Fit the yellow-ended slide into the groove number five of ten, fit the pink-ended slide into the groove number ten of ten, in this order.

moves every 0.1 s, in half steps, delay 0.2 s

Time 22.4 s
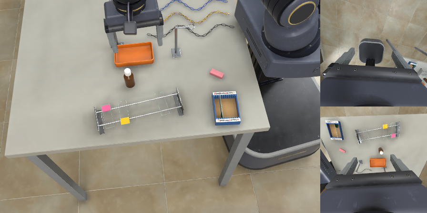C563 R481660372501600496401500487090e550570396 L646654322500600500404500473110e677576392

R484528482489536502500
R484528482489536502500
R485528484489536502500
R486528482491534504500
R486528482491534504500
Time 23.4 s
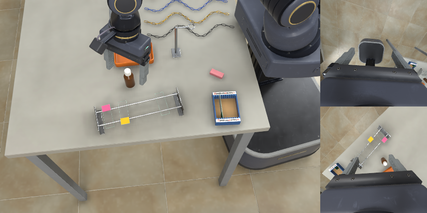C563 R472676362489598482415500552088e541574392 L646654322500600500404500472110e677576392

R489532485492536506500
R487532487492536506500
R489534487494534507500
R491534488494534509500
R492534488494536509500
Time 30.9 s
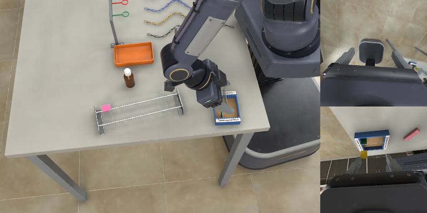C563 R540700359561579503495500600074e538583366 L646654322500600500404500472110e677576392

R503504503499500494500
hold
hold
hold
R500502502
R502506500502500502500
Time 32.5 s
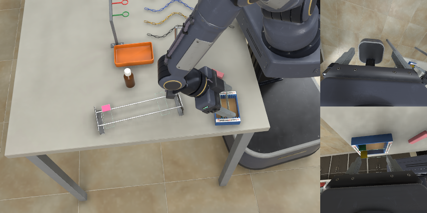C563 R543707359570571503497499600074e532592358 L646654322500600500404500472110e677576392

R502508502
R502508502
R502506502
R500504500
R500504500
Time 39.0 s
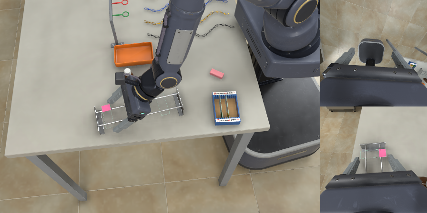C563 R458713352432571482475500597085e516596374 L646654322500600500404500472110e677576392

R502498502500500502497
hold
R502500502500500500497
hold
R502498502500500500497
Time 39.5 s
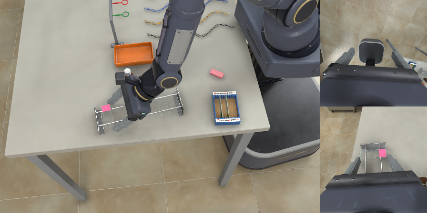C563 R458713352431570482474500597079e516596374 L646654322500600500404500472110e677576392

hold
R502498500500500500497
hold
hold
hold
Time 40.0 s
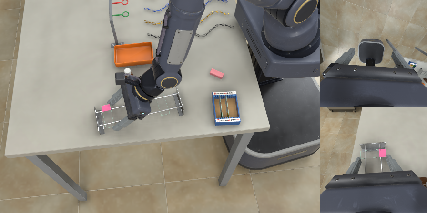C563 R458713352431570482474500597074e516596374 L646654322500600500404500472110e677576392

hold
R502490502
R505480503500500498500
R516466504503502488500
R528456504505504477500
R532464505505504477500
R532476505504504481500
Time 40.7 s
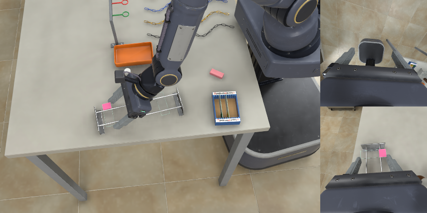C563 R459711352433572482474499597074e520592375 L646654322500600500404500472110e677576392

R530482505504502482500
R532484505504502482500
R532484505504502484500
R534484502504502484500
R534484504504504482500e561502438
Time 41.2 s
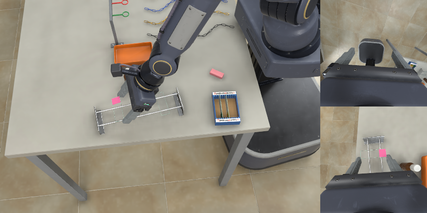C563 R468703353449585488477500597074e533584372 L646654322500600500404500472110e677576392

R534484504504504482500e553504448
R540484505504504481500e545502465
R555484509506504473500e545500473
R568484509508504467500e542500477
R574484509506506463500e535500483
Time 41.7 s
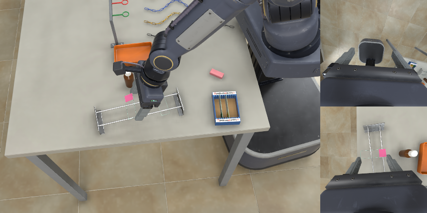C563 R478699354464593492480500598074e547583360 L646654322500600500404500472110e677576392

R576488509506506463500
R576490509506506463500
R578492510507506461500
R576496509505506460500
R576498507505504462500
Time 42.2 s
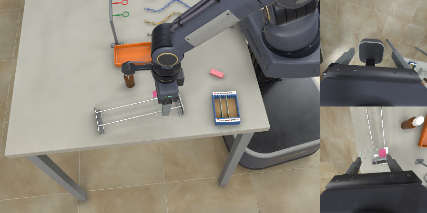C563 R497695355496600499485500599074e556582357 L646654322500600500404500472110e677576392

R574500509505504462500
R576504507503506460500e483514486
R574508507503506460500
R572510508503506462500
R564514508503506462500
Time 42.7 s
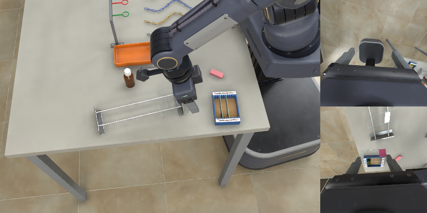C563 R517695357532595503490500599074e553584356 L646654322500600500404500472110e677576392

R556518507503506462500
R540522505502504466500
R528522504500504471500
R514516503500504482500
R506510501500502490500
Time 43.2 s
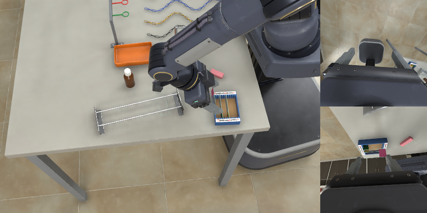C563 R533700358563578504495500600074e544593348 L646654322500600500404500472110e677576392

R502504500499500494500
hold
hold
R502498502500500502500
R502502502
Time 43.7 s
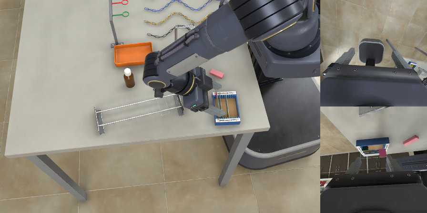C563 R535703358571571503496500600074e539599345 L646654322500600500404500473110e677576392

R502506502
R502510502
R502510502
R502508502
R500506502
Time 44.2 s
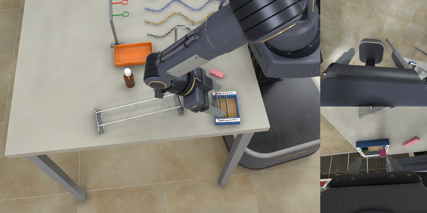C563 R535704358570571503496500600074e539600344 L646654322500600500404500472110e677576392

R500504502
R502502502
R502504500
R502508500
R502510502
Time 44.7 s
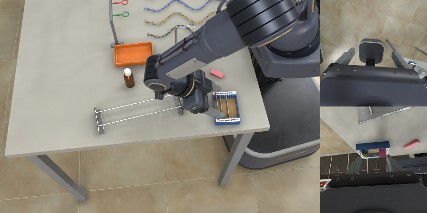C563 R535706359570571503496500600074e538601344 L646654322500600500404500472110e677576392

R502510502
R502508502e500512490
R500508502
R500506502
R502504502
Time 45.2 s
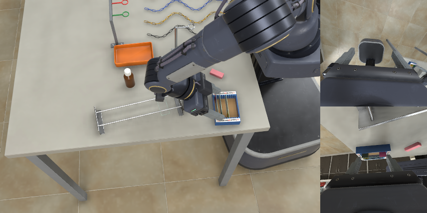C563 R535709358570571503496500600074e538604342 L646654322500600500404500472110e677576392

R502502502
R502502502
hold
R502498502
hold
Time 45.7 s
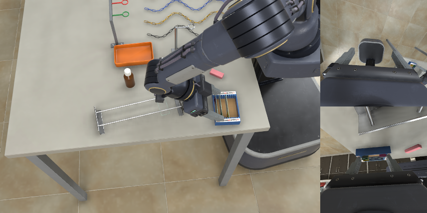C563 R535710359570571503496500600074e537605341 L646654322500600500404500472110e677576392

hold
hold
hold
hold
R502498502500500500514
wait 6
R502488502
R502472502500500502500
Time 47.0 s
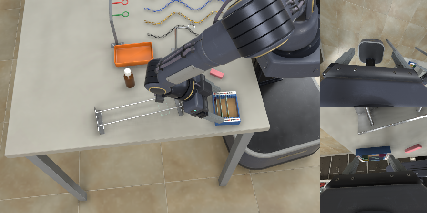C563 R535710359570571503496500600088e537605341 L646654322500600500404500472110e677576392

R507446506498500508500
R514424511499500514500
R521416517500500518500
R524418520500500518500e567404595
R522438519499500514500
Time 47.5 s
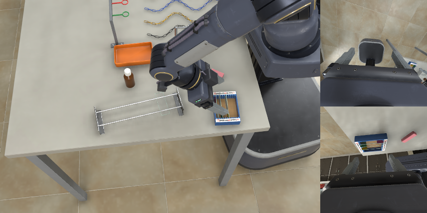C563 R537697360565576502496500600088e544593349 L646654322500600500404500472110e677576392

R517462514500500508500
R510480509501500504500
hold
hold
hold
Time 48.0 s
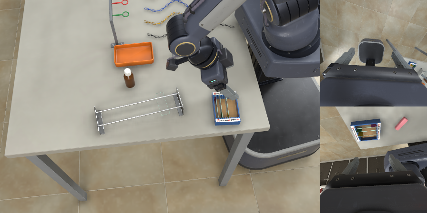C563 R541686363557582502497500600088e555575369 L646654322500600500404500473110e677576392

hold
hold
hold
hold
hold
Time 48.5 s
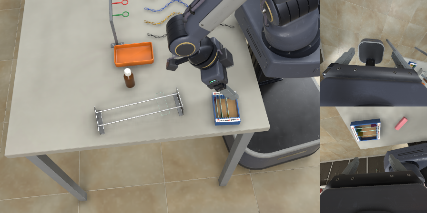C563 R541686363557582502497500600088e555575369 L646654322500600500404500473110e677576392

hold
hold
hold
hold
hold
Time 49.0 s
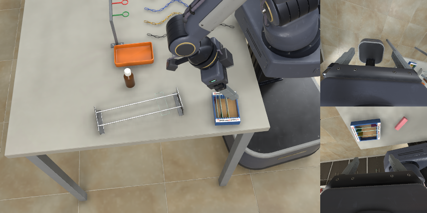C563 R541686363557582502497500600088e555575369 L646654322500600500404500473110e677576392

done
